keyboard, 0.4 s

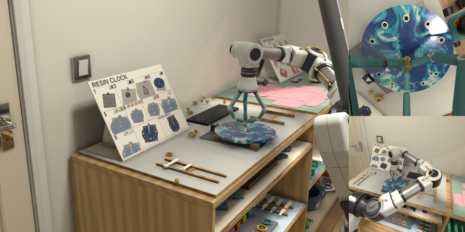R 280 524 1521, -1 100 0, -9 0 -100, 17, tips 0 -13 167, 14 7 167, -14 7 168. Base. Camera 1418, 0 30 95, 100 0 0

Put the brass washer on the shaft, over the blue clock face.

> f16 s1 x15
